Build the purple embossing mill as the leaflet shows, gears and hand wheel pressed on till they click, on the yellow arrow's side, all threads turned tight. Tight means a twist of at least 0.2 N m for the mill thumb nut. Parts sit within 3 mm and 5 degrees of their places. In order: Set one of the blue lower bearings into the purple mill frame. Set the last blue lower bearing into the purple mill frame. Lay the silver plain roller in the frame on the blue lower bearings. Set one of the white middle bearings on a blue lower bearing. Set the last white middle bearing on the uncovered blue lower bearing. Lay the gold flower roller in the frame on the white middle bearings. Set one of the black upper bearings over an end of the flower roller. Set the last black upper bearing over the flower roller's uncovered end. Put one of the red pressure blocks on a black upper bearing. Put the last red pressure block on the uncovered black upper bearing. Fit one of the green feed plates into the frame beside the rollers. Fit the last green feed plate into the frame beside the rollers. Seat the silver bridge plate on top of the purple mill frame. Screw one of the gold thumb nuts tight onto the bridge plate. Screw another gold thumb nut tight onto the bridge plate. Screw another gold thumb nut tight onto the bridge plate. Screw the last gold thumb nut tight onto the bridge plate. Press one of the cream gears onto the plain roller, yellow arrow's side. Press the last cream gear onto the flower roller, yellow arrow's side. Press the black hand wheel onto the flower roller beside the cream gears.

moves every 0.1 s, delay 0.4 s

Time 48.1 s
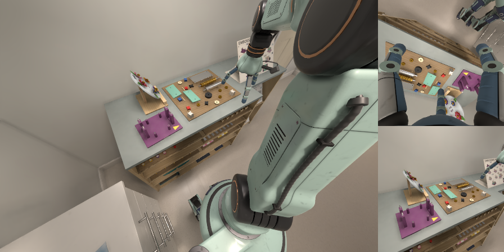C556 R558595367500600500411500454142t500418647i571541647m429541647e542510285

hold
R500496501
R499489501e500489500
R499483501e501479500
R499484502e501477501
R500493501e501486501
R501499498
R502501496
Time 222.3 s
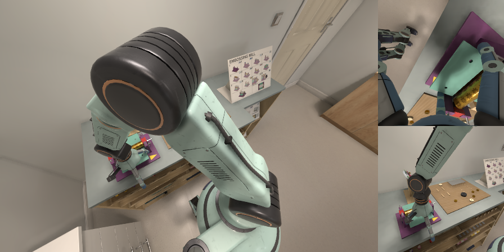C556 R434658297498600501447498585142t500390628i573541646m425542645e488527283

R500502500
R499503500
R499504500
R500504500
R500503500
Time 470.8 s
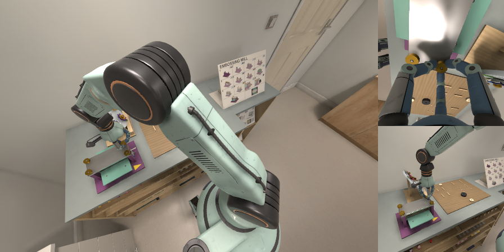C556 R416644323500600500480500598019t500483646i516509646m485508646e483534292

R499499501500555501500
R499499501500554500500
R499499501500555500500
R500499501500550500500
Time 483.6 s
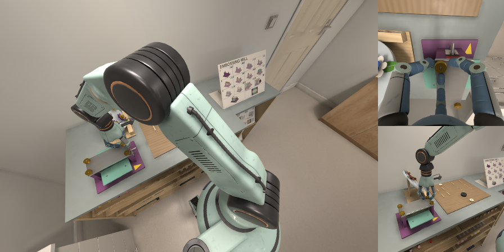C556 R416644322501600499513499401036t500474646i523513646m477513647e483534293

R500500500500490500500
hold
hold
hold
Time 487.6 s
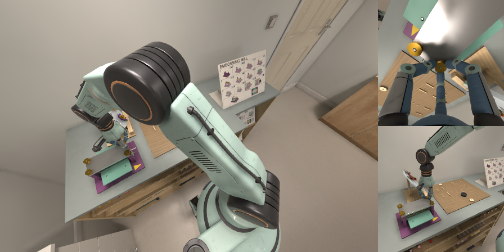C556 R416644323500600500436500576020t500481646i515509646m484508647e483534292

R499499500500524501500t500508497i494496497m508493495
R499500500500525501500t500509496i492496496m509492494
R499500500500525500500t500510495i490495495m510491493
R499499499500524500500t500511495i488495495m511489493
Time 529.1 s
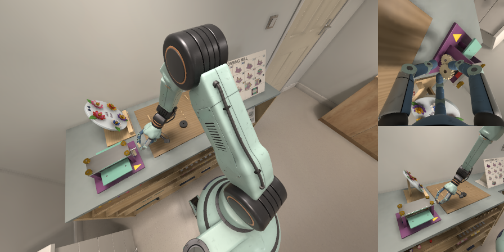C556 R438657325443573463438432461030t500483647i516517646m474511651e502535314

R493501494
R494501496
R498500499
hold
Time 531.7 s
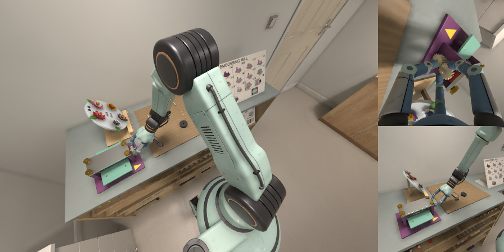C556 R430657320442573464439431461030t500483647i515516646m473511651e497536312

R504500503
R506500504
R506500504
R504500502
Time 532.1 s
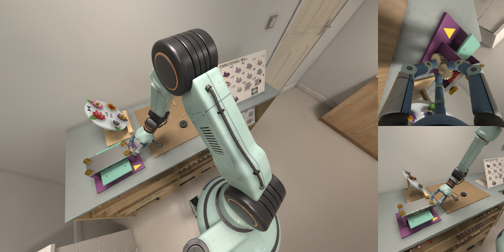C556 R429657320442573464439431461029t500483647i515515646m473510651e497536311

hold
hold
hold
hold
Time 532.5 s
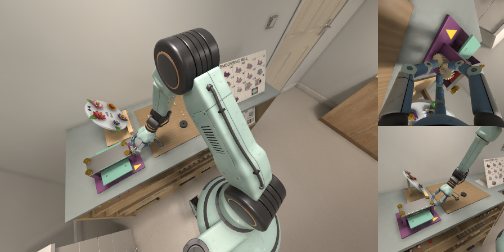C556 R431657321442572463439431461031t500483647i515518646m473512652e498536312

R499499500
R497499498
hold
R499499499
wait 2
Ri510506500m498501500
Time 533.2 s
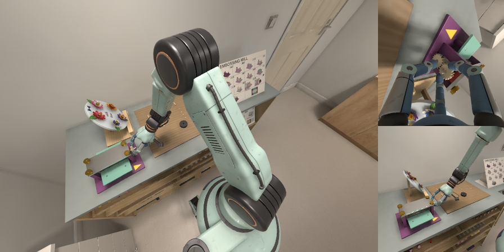C556 R430657320442573464439431461030t500483647i514517646m472512652e497536312

Ri508505498m496502500
Ri508505498m495503500
R500500500i511506499m495504500
Ri508502501m499502499
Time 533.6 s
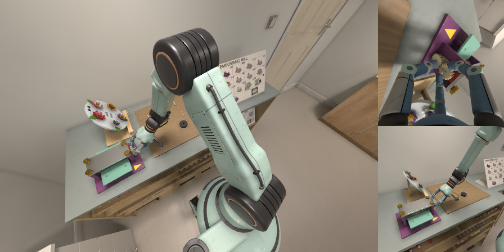C556 R430657320442573464439431461030t500483647i514517646m472511652e497536312

Ri506498502m501502497
Ri503496502m500503497
Ri502496501m500503497
Rm500502498
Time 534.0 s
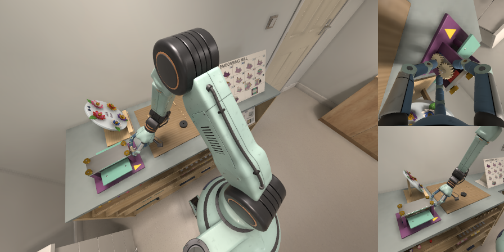C556 R430657320442572464439431461042t500483647i526523644m467514652e497536312

Ri501498500
Ri500499500
hold
R501500501
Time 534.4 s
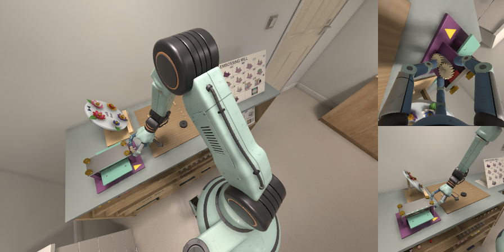C556 R430657320442572464439431461044t500483647i531519646m469517648e497536312

R508497505
R514492509
R511477507501500500500
R507464504502500499500
R512464509506499493500
R522473518512498486500
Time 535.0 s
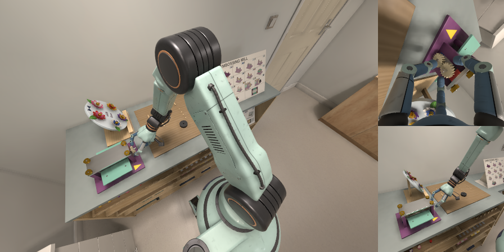C556 R431656321442573464439431461043t500483647i531518646m469517647e498535312

R531486526517498481500
R536498531520498477500
R537505533521497476500
R537506533521497475500
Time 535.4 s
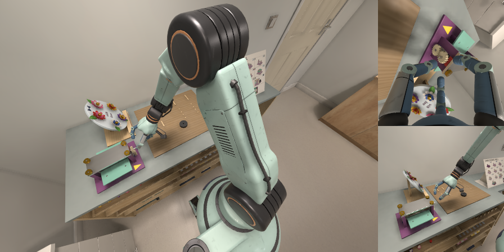C556 R438642326447579469435438456043t500483647i531518646m469518647e506526306

R537506534521497475500
R537506534521497475500
R538507534522497473500
R537507534521497473500
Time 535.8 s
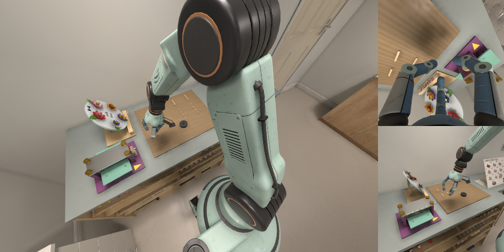C556 R455642340477597493423478440043t500483647i531518646m469518647e511520299

R537507534520498473500
R537509533520498474500
R533513529518498476500
R527518524515498480500
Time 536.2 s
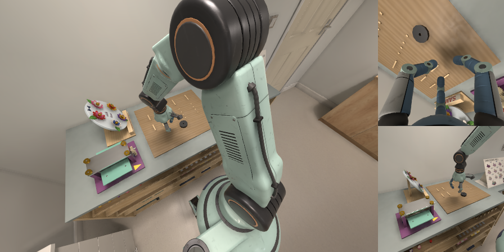C556 R473644355514596522427525437043t500483647i531518646m469518647e508521298

R515520514509498488500
R505519504504499495500
R501512500
hold
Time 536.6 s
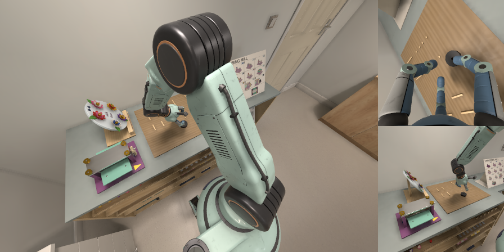C556 R489648369545577546445564446043t500483647i531518646m469518647e500528304

R500501500
hold
Ri508504500m492505499
hold
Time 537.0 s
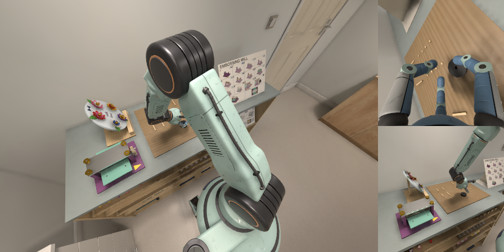C556 R492654372550571551450571450043t500483647i531518646m469518647e495536309

hold
Rm497502500
hold
hold
hold
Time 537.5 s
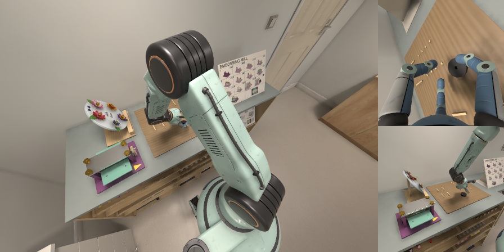C556 R492655372550571551451571450053t500483647i537521646m463521646e494536309

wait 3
R501509500500501500500
R502517501
R501519501
R500517500
R500515500499500500500
R500513500
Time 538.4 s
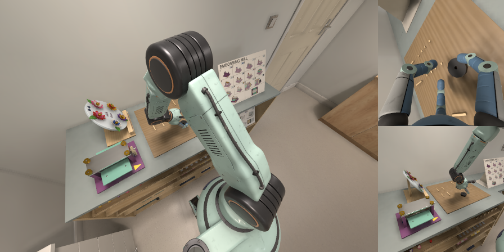C556 R492656372550571550450571450055t500483647i538522646m461522647e494537310

R500507500500500500500
hold
Ri501502501m500502501
Ri501503501m500504501
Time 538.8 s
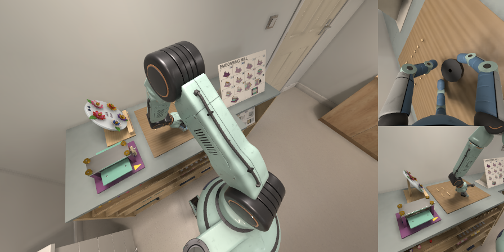C556 R492664372550571550450571450055t500483647i538522646m461523647e491542313

Ri491497501m510498501
Ri487496501m514496500
Ri487496501m514497500
Ri486495499m510498499
Ri484493497
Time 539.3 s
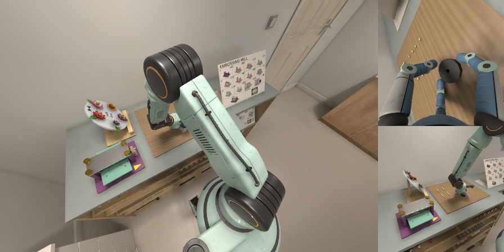C556 R492665372550571550450571450054t500483647i538521647m461521647e490543314

Ri481492494
Ri481493494
R500501500i481496494
Ri482500494
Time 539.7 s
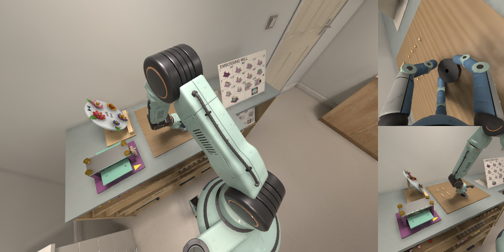C556 R492666372550571550450571450043t500483647i531517649m469518648e490543314

hold
hold
R500495501
R500489501
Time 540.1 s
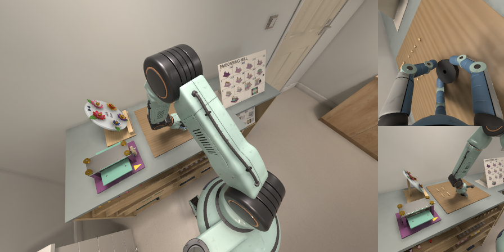C556 R492666372550571550450571450041t500483647i526512647m466518648e490544314

R500482500
R500478499
R500480499
R500485500
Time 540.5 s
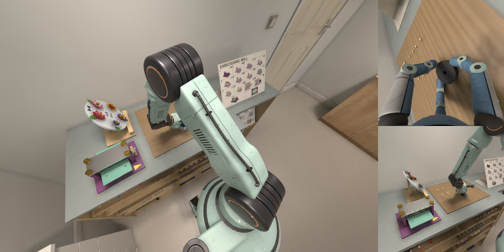C556 R492664372550571550450571450042t500483647i524514646m463519649e490543314

R500492501
hold
hold
hold
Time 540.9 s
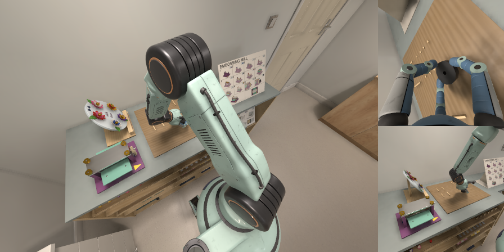C556 R492656372550571550450571450042t500483647i524514646m463519649e494537311

R494494493497501505500
R486487486493502512500
R478482479489504519500
R471480472484505525500
R467481469482505528500
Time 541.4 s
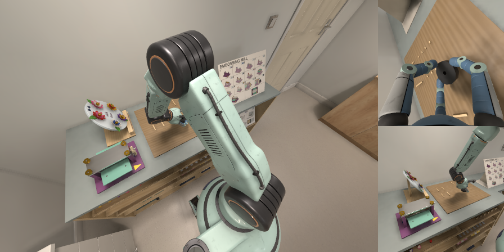C556 R492655372550571550450571450042t500483647i524514646m463519649e495536310

R465484469480506529500
R464487469479507529500
R464490469478507529500
R464491468477507528500
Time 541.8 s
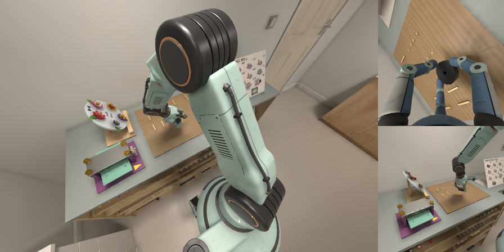C556 R482648362531588535431546444042t500483647i524514646m463519649e503525302

R465491469477506527500
R464490469476506527500
R465490469475506526500
R466495471476505524500
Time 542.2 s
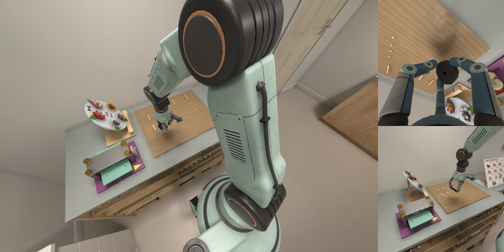C556 R466643347492600505416497445042t500483647i524514646m463519649e512519298

R470503475479504522500
R482516485487503514500
R493528494494502506500
R499532499
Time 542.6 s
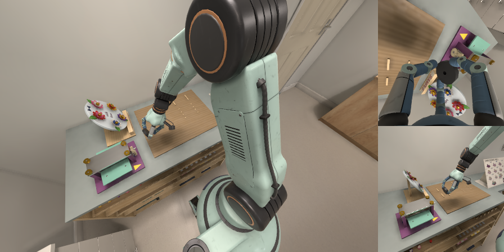C556 R449638333455586475422449463042t500483647i524514646m463519649e513520301

R501532500499500501500
R501528500
R500523500
R500513500
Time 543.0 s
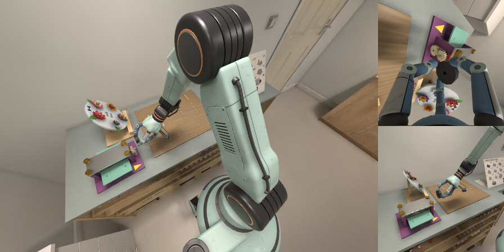C556 R440644325438569462434428479042t500483647i524514646m463519649e508528310

hold
hold
hold
hold
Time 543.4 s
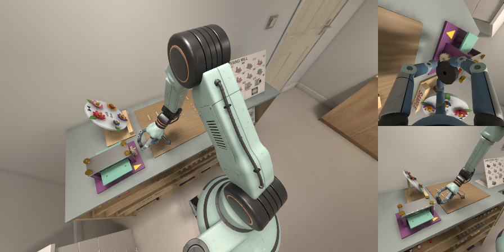C556 R440656325437568462434427479042t500483647i524514646m463519649e503536317

R496500497
R493500495500501500500
R492500494
R493500494499501500500
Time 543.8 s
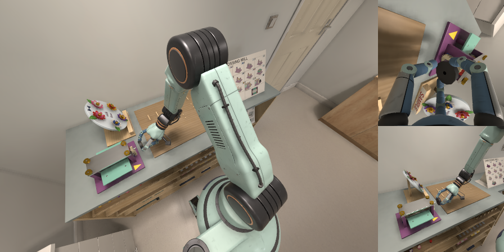C556 R440657325437568462434427479042t500483647i524514646m463519649e503537317

hold
hold
R500500500
hold
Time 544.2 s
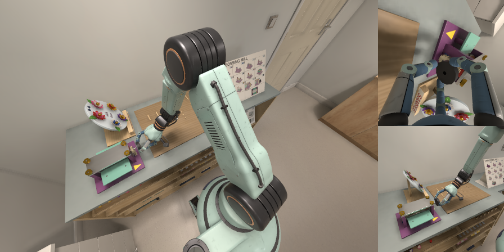C556 R437657323437568462434427480042t500483647i524514646m463519649e501537316

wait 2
R499500500
R497500499500500499500
R495500498
R495500497
R497500498
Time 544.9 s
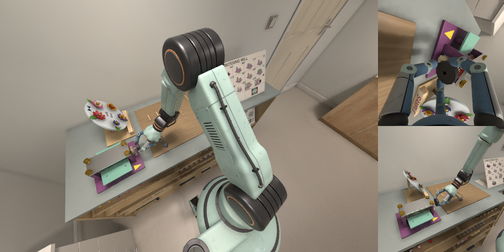C556 R436657323437567462434427481042t500483647i524514646m463519649e501537316

R499500499
hold
hold
hold
